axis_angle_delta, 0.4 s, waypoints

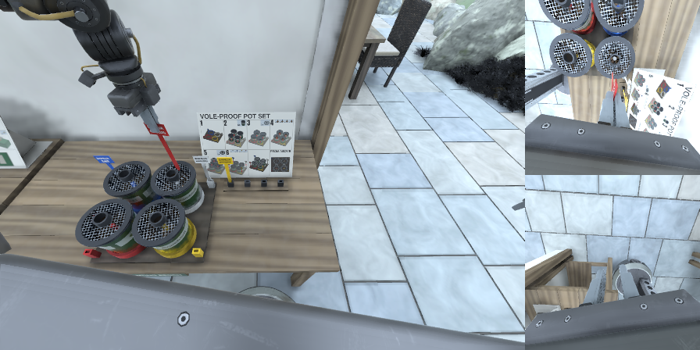R 411 -579 341, 0 0 -100, -91 -42 0, 26. L 495 360 415, -1 0 -100, 100 -2 -1, 1. Base. Camera 124 10 752, 59 9 -80, 14 -99 0

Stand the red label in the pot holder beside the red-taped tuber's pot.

right position: 0.1 0.1 0.0
left position: -0.1 0.2 0.1; rotation: -0.72 -0.69 0.06 0.1; gripper: 0.0
base: -1.6 -0.1 8.8
